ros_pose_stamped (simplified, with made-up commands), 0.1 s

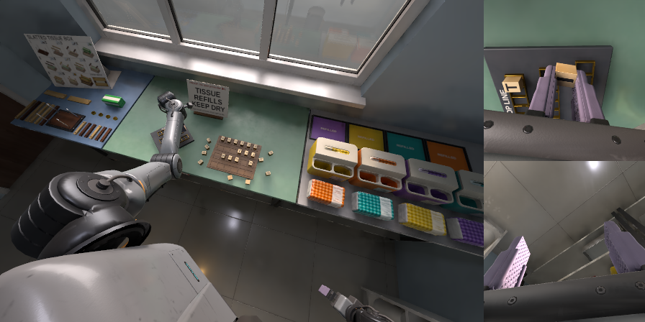R 280 -369 887, 0 0 -100, 0 100 0, 94. L 355 684 870, 0 -1 -100, -40 -91 1, 23. Base. Head 45 66. Camera 202 42 1652, 29 29 -91, 71 -71 0
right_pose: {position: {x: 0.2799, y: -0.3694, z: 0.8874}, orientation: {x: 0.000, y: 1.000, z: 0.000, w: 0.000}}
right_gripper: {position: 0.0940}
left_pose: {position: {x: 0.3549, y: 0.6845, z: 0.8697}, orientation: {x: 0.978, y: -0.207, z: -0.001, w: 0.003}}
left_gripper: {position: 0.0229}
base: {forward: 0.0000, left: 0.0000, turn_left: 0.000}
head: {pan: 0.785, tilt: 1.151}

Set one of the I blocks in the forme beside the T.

left_pose: {position: {x: 0.3349, y: 0.7344, z: 0.8698}, orientation: {x: 0.988, y: -0.153, z: 0.000, w: -0.002}}
left_gripper: {position: 0.0000}
base: {forward: 0.0000, left: -0.0001, turn_left: 0.000}
head: {pan: 0.784, tilt: 1.152}
